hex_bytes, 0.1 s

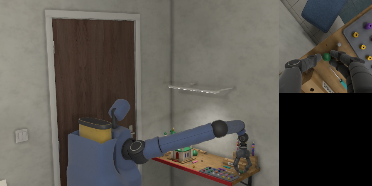R 781 1028 2578, -1 100 -1, -100 -1 -5, 24, tips 0 -24 175, 15 23 177, -15 22 177. Base. Camera 1049, 0 16 99, 100 1 0

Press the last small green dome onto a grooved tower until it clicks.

800800800800800800D12800800800800800800800800800800800800
